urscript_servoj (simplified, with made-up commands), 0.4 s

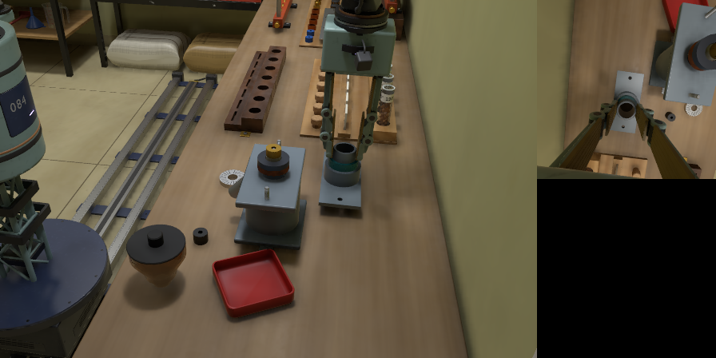R joints 11 54 76 0 50 -102, 953 -181 108, -1 0 -100, -100 -2 1, 45. Torso joints 164. Camera 940 -1075 637, -13 81 -57, 99 16 1
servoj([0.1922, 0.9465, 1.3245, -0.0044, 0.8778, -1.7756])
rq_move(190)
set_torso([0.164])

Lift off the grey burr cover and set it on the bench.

servoj([0.1915, 0.9667, 1.3337, -0.0006, 0.8412, -1.7774])
rq_move(203)
